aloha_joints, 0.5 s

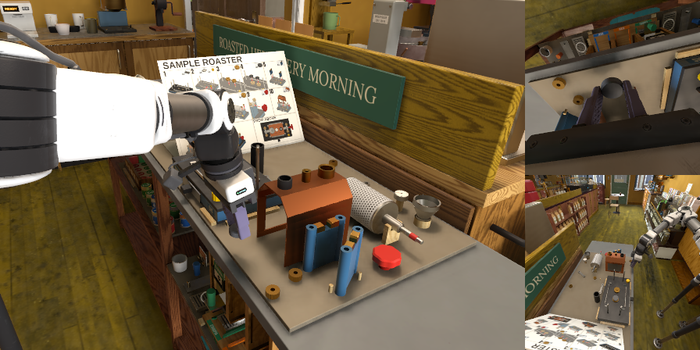R joints 68 102 -102 134 -100 65 -128, 629 -7 88, 20 5 -98, -28 96 -1, 33. Torso joints 664. Base. Camera 523 -588 494, 22 86 -46, 97 -24 2
[1.185, 1.783, -1.786, 2.338, -1.739, 1.142, -2.236, 0.30, 0.664, 0.000, 0.000, 0.000]

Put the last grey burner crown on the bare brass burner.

[1.007, 1.819, -1.692, 2.498, -1.718, 1.235, -1.900, 0.00, 0.663, 0.000, 0.000, 0.000]
